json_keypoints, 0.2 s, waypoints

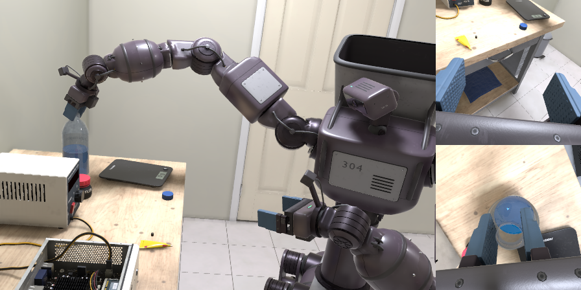R 412 -899 1114, 7 -45 -89, -99 -16 1, 30. L 558 -160 1067, -25 -95 -21, -97 25 0, 94. Camera 1403 36 1516, -87 -37 -34, -42 90 10
{"right": {"points": [403.6, -844.7, 1220.4, 436.3, -894.9, 1113.5, 387.2, -903.1, 1113.9]}, "left": {"points": [588.0, -46.5, 1091.9, 503.1, -145.5, 1066.7, 613.4, -174.4, 1066.8]}}

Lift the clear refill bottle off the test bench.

{"right": {"points": [403.2, -833.3, 1244.2, 438.6, -873.5, 1134.3, 394.5, -888.8, 1135.6]}, "left": {"points": [587.6, -45.5, 1092.4, 502.7, -144.6, 1067.2, 613.0, -173.5, 1067.5]}}
